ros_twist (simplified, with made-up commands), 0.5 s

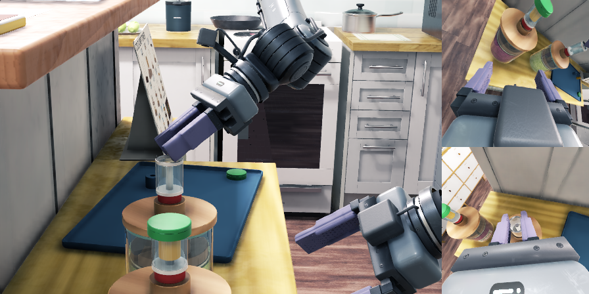R 413 40 254, 74 35 -57, 43 -90 0, 25. L 234 280 183, 79 -22 -57, 5 -91 41, 94. Base. Camera 320 908 516, 3 -96 -29, -100 -3 1

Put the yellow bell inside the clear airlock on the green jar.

right_twist: {linear: {x: -0.008, y: -0.031, z: 0.016}, angular: {x: 0.00, y: 0.00, z: -0.03}}
right_gripper: {position: 0.043}
left_twist: {linear: {x: 0.000, y: 0.000, z: 0.000}, angular: {x: 0.00, y: 0.00, z: 0.00}}
left_gripper: {position: 0.094}
cmd_vel: {linear: {x: 0.000, y: 0.000}, angular: {z: 0.000}}
